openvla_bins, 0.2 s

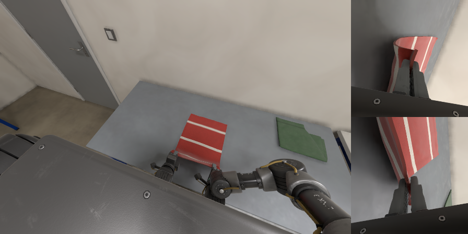R 216 281 704, 28 -31 91, 19 -91 -37, 7. L 1 219 749, 28 -30 91, 20 -91 -36, 3. Base. Head 20 54. Camera 1625, 0 -58 -81

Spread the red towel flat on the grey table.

122 152 131 120 125 130 18 122 151 131 120 126 130 3 128 128 128 128 128
